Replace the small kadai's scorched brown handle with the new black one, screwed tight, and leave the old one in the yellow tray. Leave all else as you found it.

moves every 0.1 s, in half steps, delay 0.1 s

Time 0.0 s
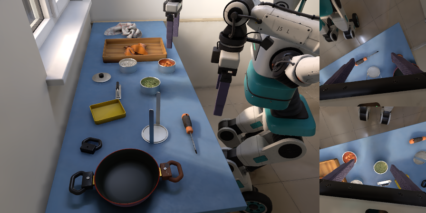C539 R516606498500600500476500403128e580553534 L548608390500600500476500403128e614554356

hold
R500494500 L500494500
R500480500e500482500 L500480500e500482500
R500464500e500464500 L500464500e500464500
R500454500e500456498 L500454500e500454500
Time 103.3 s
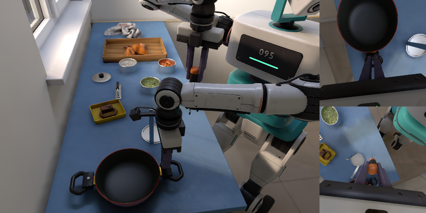C539 R530602412500600500588500453028e493552474 L507645356500600500483500599008e581571345

L500510500
L500512500
L498512500
L498514500
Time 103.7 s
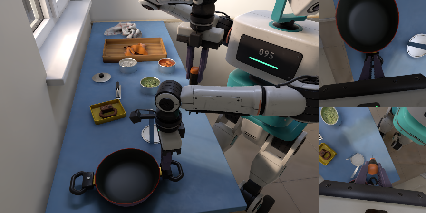C539 R530602412500600500588500453028e493552474 L507648356500600500483500599008e581572345

L500514500
L500510500
L500506500
L500502500500500502520
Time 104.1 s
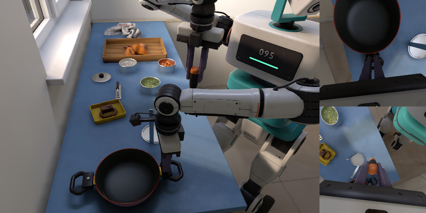C539 R530602412500600500588500453028e493552474 L507650356500600500483500599008e580574345

hold
hold
hold
hold
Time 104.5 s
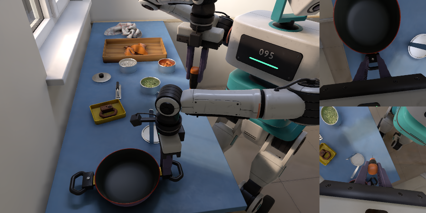C539 R530602412500600500588500453028e493552474 L507650356499600500483500599028e581574345

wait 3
R493498483 L500492500502502500500
R484498462 L500482500502506500500
R472498432 L504472497509518502500
R461496408 L509470496518536507504
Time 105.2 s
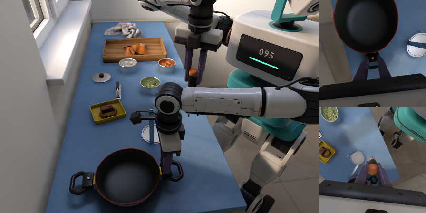C539 R528602406501600500588500453028e493552471 L507648357499600502487498599028e581573345

R456496392e518496423 L517476491527556511500
R453498387e525496418 L523488491534572518500
R451500383e530500415 L527498491536578526500
R451502385 L528504488535580532500
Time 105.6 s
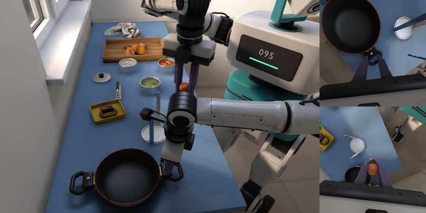C539 R519601383501600501589499453028e497552454 L511643355494597524532479592032e588575335

R454510391498502502500 L530508488534580536500
R458516402 L529512490535576542500
R467522427 L526516495534572548500
R479522453496500503500 L524518497530566549500
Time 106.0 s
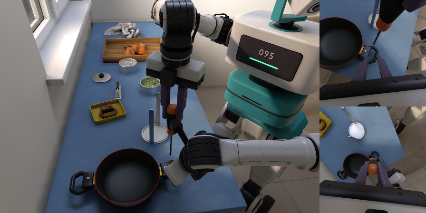C539 R509604361501600502588499453028e506554434 L517645353490584553583478552032e598586326

R489516478 L519514502523552544500
R496508493 L511512504517536533500
L505506505510520518500
hold
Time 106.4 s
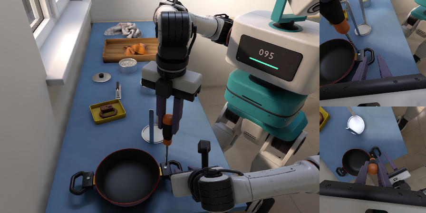C539 R507607356500600500588500453028e509556429 L520648353488571569598499518032e601596324

L500500500
hold
R500500500 L500500500
L499504504
L498508509
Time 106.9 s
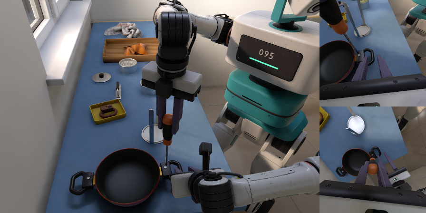C539 R507607356500600500588500453028e508556430 L520648353488570570599500517032e601597325

R498502500 L497516517
R498504500 L494522522
L495526525
R500502500 L495526525
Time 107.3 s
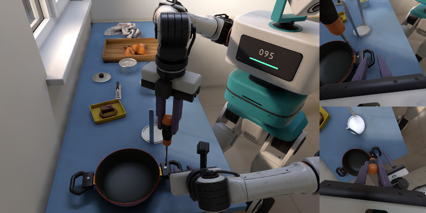C539 R507607356500600500588500453028e508557430 L520651356488570570599500517032e601599325

R500502500 L496520519
R498502500 L498514513
L499508506
hold
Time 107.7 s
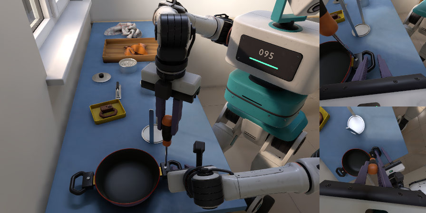C539 R507608357500600500588500453028e508557430 L519656360488570570599500517032e600602326

hold
L500498500500500500468
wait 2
L500500500
hold
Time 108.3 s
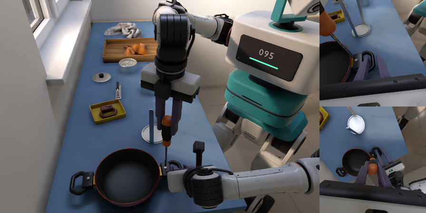C539 R507608357500600500588500453028e508557430 L519656361488570570599500517016e600602326

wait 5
L500500502
hold
hold
hold
R500504500
R500508502500502500500
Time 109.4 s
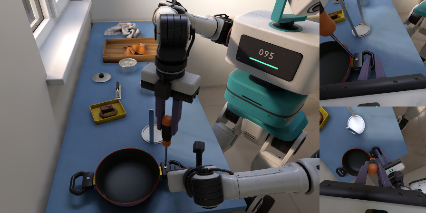C539 R507608356500600500588500453028e508557430 L519656361488570570599500517013e601602326

R500510502502508500500
R500510502500522500500
R500506500500558500500
R500504500500592498500
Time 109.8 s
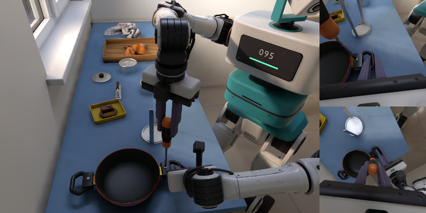C539 R507610357500600500581500441028e507558430 L519656361488570570599500517013e601602326

R500504500500608498500
R500502500500612500500e501488506
R502502498500614500500
R502502498500614500500
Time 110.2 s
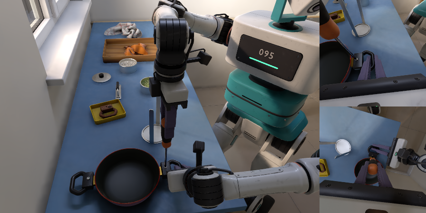C539 R507610357501600500513500401028e508556431 L519656361488571570599500517013e601602326

R500502500498614500500
R500502500498616500500
R500502498498616498500
R500502498498614500500e505484505
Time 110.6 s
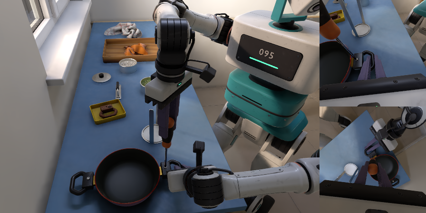C539 R507610357500600500433500426028e508554431 L519656361488571570599500517013e601602326

R500502498498614500500
R500502498498616500500
R500502498498616500500
R500502498498614500500
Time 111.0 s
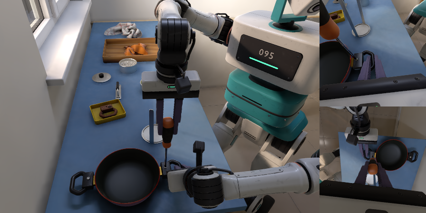C539 R507610357500600500400500503028e510551432 L519656361488571570599500517013e601602326

R500502498498614500500
R500502498500614500500e510484500
R500502498500614500500
R500504500498616502500
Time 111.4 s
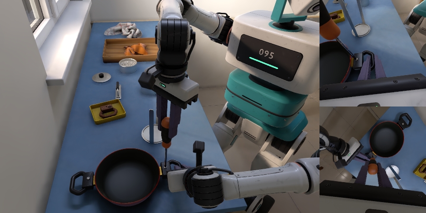C539 R507610357500600500437500578028e511549432 L519656361488571570599500517013e601602326

R500504500498616502500
R498504498500614500500
R498504498500614500500
R500502500500612500500e514484499
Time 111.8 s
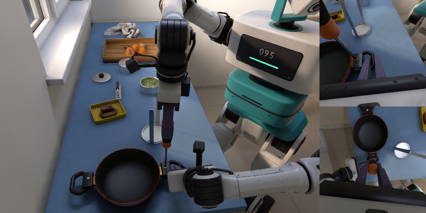C539 R507610357500600501519499598028e513546431 L519656361488571570599500517013e601602326

R500500500500596502500
R500496500500572502500
R500492500500528500500
R500486500500480500500
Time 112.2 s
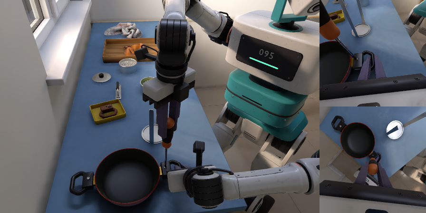C539 R507610357500600501573499569028e516543431 L519656361488570570599500517013e601602326

R500490500500434502500
R500496500500400500500
R500500500500386500500
R498500500500384500500
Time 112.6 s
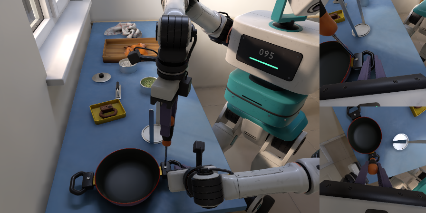C539 R507608357499600501526499597028e515544431 L519656361488571570599500517013e601602326

R500500500500384500500
R500500500500382500500
R500500500500382500500e493508504
R500500500500382500500
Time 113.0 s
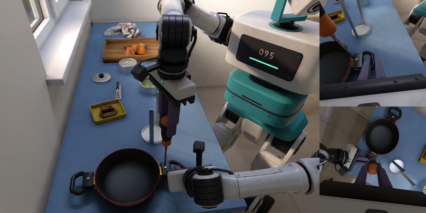C539 R507608357499600500442499581028e512547431 L519656361488571570599500517013e601602326

R500498500500382500500
R500500500500384500500
R500500500500384500500
R500500500500382500500
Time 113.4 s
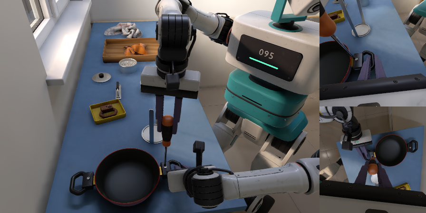C539 R507609357499600499400499506028e510550432 L519656361488571570599500517013e601602326

R502500500500382500500
R502500500502382500500
R500498500502382500500e501506496
R500500500500384500500
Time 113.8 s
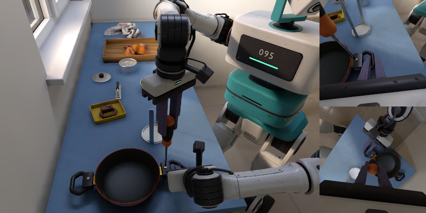C539 R507608357500600499432500426028e509553431 L519656361488571570599500517013e601602326

R500500500500384500500
R500500500500382500500
R500500500500382500500
R500500502500382500500
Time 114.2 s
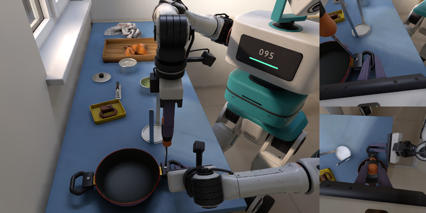C539 R507608357501600499514499401028e508555431 L519656361488570570599500517013e601602326

R500500500500384500500
R500500500500392500500
R500500500500424502500
R500498500500460502500
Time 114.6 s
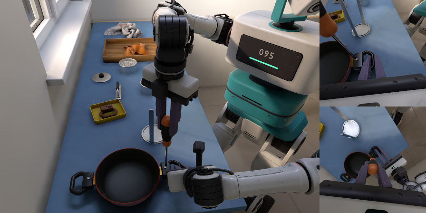C539 R507609357501600500582499442028e508557430 L519656361488570570599500517013e601602326

R500498500500484500500
R500500500500494500500
hold
hold
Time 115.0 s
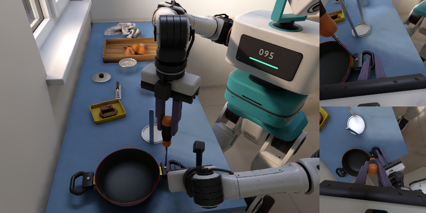C539 R507609357501600500588500453028e508558430 L519656361488570570599500517013e601602326

R500502502
R500506502500502500500
R498510500500510500500
R498510500500522500500
R500506500500556500500e500494502
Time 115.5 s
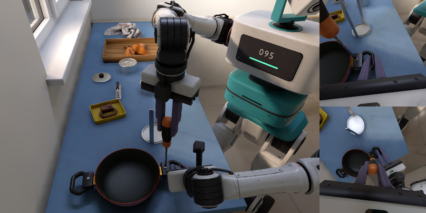C539 R507610357500600500587500450028e507558430 L519656361488571570599500517013e601602326

R500506500500590500500
R500504500500608500500
R500504500500614500500
R500504500500616500500
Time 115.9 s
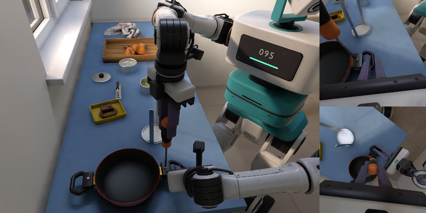C539 R507610357500600500544500410028e507557431 L519656361488571570599500517013e601602326

R500504500500616500500e501490506
R500504500500614500500
R500504500500614500500
R500504500500616500500
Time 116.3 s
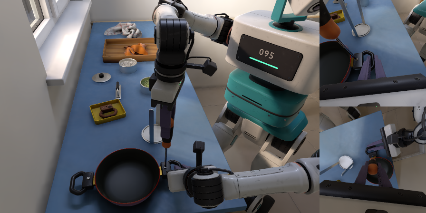C539 R507610357500600500460500408028e508555431 L519656361488571570599500517013e601602326

R500504500500616500500e505484505
R500504500500614500500
R500504498500614500500
R500504498500614502500
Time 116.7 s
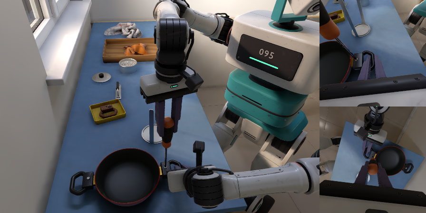C539 R507610357500600499404500471028e509552432 L519656361488571570599500517013e601602326

R500504500500616502500
R500504500498616500500
R498504500500614500500
R498504498500614502500e514482499
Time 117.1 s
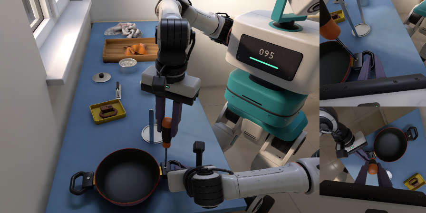C539 R507610357500600500416500554028e510550432 L519656361488571570599500517013e601602326

R500504500500616502500
R500504500500616502500
R500504500500614502500
R500504500500614502500
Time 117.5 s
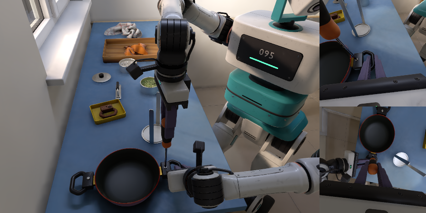C539 R507610357500600500487500599028e512546432 L519656361488571570599500517013e601602326

R498504500500612500500
R498502500500596500500
R500498500502572502500
R500492500502528502500
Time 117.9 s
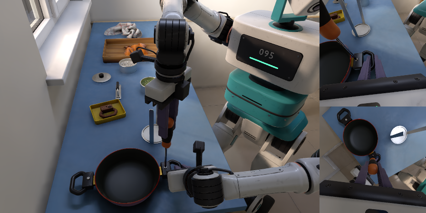C539 R507610357500600500562500578028e514544432 L519656361488571570599500517013e601602326

R500488500500480500500
R500490500500432500500
R500498500500400500500e494506501
R500500500500386500500
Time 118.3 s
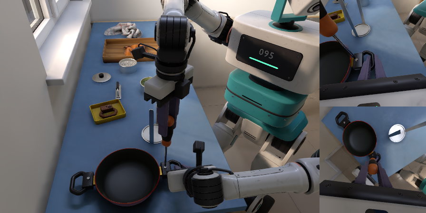C539 R507609357500600501554499584028e515544431 L519656361488571570599500517013e601602326

R500498500500384500500
R500500500500384500500
R500500500500384500500
R500500500498382500500
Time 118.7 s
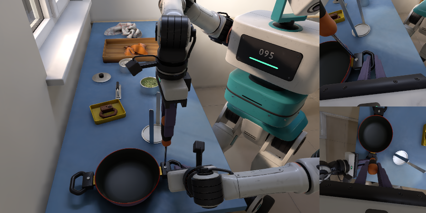C539 R507609357499600501471499596028e513546431 L519656361488571570599500517013e601602326

R500500500500382500500
R500500500500382500500
R502500498500382500500
R500498500500384500500e496508499
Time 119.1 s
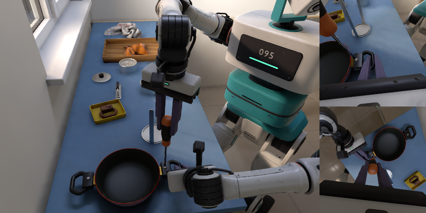C539 R507609357499600500408499538028e510550432 L519656361488570570599500517013e601602326

R500498500500384500500
R500500500500382500500
R500502500500382500500
R500500500500382500500
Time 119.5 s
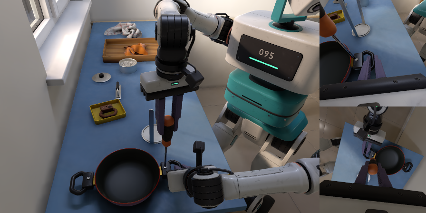C539 R507609357500600499412499453028e509552432 L519656361488571570599500517013e601602326

R500500502502382500500
R500498500502382500500
R502500500500382500500e501504496
R502500500500384500500
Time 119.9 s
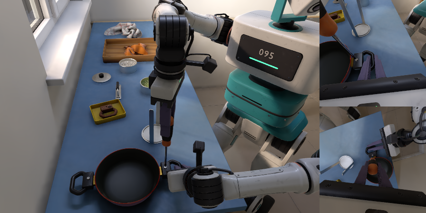C539 R507609357501600500481500402028e508555431 L519656361488571570599500517013e601602326

R500498500500384500500
R500500500500384500500
R498500500500392500500
R500500502500424500500
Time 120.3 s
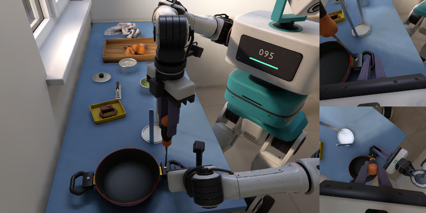C539 R507609357501600500563500423028e508557430 L519656361488571570599500517013e601602326

R500500500500458502500
hold
R500498500500496500500
hold
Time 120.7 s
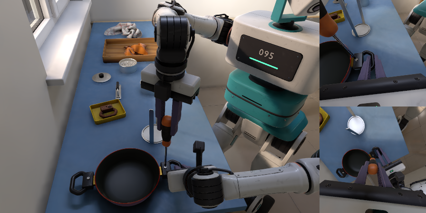C539 R507609357500600501588500452028e508558430 L519656361488571570599500517013e601602326

hold
R500504500
R500508500
R500510500500508500500
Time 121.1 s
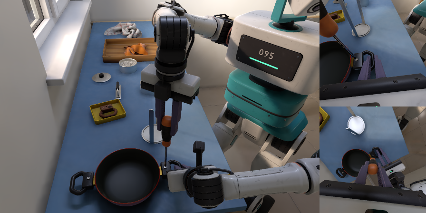C539 R507609357500600501588500452028e507558430 L519656361488571570599500517013e601602326

R500510500500522500500
R500506500500556500500
R500506500500590500500
R500504500500608500500
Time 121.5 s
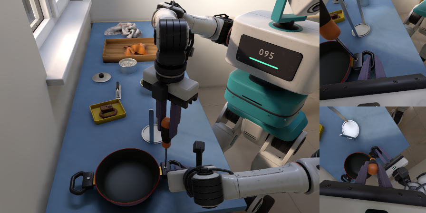C539 R507610357501600500570500428028e507558430 L519656361488571570599500517013e601602326

R500504500500614500500e501488506
R500504500500616500500
R500504500500616500500
R500504500500616500500
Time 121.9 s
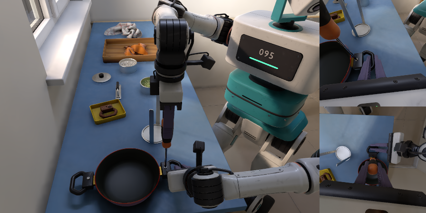C539 R507610357500600500492500400028e507556431 L519656361488571570599500517013e601602326

R500504500500616500500
R500504500500614500500
R500504500500614500500e505484505
R500504500500616500500
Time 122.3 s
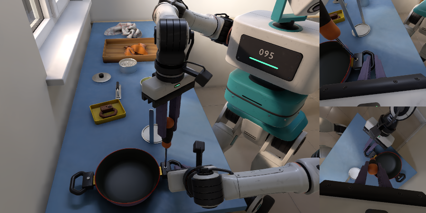C539 R507610357500600500419500442028e508554432 L519656361488571570599500517013e601602326

R500504500500616500500
R500504498500614502500
R500504498500614502500
R500504500500614500500
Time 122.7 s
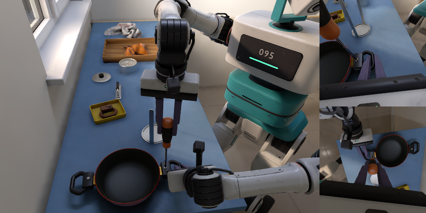C539 R507610357500600500403500524028e509551432 L519656361488571570599500517013e601602326

R500504500500614500500
R500506500500616502500e512482500
R500506500500616502500
R500506500500614500500
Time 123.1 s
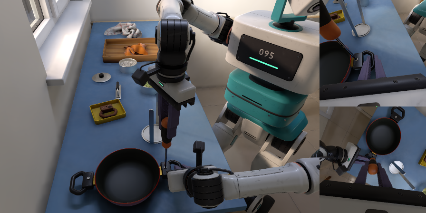C539 R507611357500600500456500590028e511548432 L519656361488571570599500517013e601602326

R500506500500614500500
R500506500502614500500
R500504500502612500500
R500502500500596500500
